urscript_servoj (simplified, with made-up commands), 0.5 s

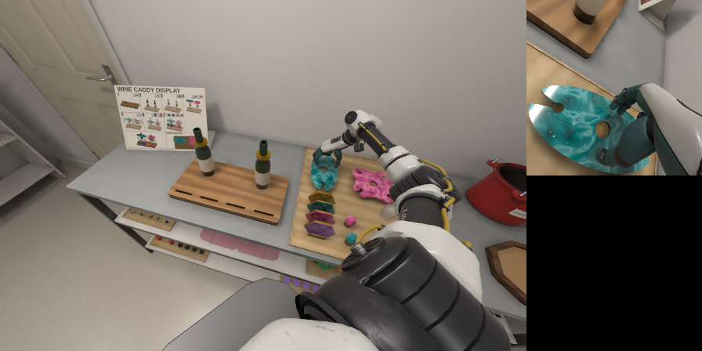R joints 14 70 67 93 -75 -59, 390 -625 72, -8 -6 -99, 82 57 -10, 63, tips 15 8 125, 24 86 126, 6 85 125, -10 40 66, -21 39 60. Torso joints 323. Base. Head -35 45. Camera 83 -53 622, 54 -40 -74, -57 -82 3
servoj([0.2441, 1.2177, 1.1749, 1.6255, -1.3143, -1.0300])
rq_move(89)
set_thumb([0.015, 0.008, 0.125])
set_index([0.024, 0.086, 0.126])
set_middle([0.006, 0.085, 0.125])
set_ring([-0.010, 0.040, 0.066])
set_little([-0.021, 0.039, 0.060])
set_torso([0.323])
set_base([0.000, 0.000, 0.0000])
set_head([-0.6076, 0.7844])

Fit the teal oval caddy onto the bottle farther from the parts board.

servoj([0.2436, 1.2178, 1.1770, 1.6234, -1.3141, -1.0278])
rq_move(0)
set_thumb([0.014, -0.027, 0.114])
set_index([0.022, 0.123, 0.112])
set_middle([0.005, 0.115, 0.117])
set_ring([-0.013, 0.077, 0.109])
set_little([-0.023, 0.056, 0.094])
set_base([0.000, 0.000, 0.0005])
